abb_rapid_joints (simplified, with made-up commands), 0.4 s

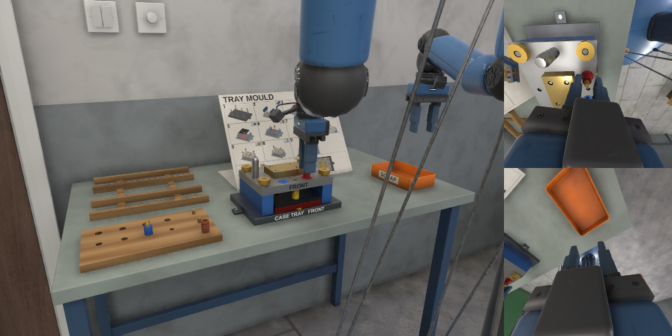R joints 28 -6 114 0 -108 0, 355 -362 184, 0 0 -100, -46 -89 0, 37. L joints -33 3 93 0 -96 -75, 395 8 120, 0 0 -100, -95 31 0, 24. Torso joints 843. Base. Camera -253 520 384, 83 -46 -31, -48 -88 -1
T_ROB_R: MoveAbsJ [28.1,-6.1,114.5,0.0,-108.3,-0.4], v10, fine, tool0;
T_ROB_R: g_MoveTo 37.1;
T_ROB_L: MoveAbsJ [-33.4,3.1,93.0,0.0,-95.9,-74.9], v10, fine, tool0;
T_ROB_L: g_MoveTo 24.2;
Set_torso [843.0];
Set_base [0.0,0.0,0.0];

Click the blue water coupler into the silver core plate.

T_ROB_R: MoveAbsJ [28.0,-6.2,114.6,0.0,-108.4,-0.3], v10, fine, tool0;
T_ROB_L: MoveAbsJ [-29.1,1.2,99.0,0.0,-99.8,-79.2], v100, fine, tool0;
T_ROB_L: g_MoveTo 27.2;
Set_base [0.0,-0.1,0.0];
